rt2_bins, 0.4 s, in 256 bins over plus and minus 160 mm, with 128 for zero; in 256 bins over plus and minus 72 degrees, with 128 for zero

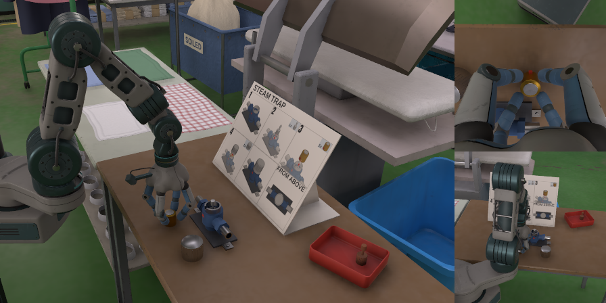R 445 10 37, 0 0 -100, 31 95 0, 40, tips 0 -30 157, 31 0 157, 0 30 157, -30 0 157. Base. Camera 566 -1011 799, 3 87 -49, 100 -2 2

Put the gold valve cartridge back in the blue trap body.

0 128 128 128 128 128 128 231 128 135 126 119 128 125 128 118 125 138 128 125 128 128 128
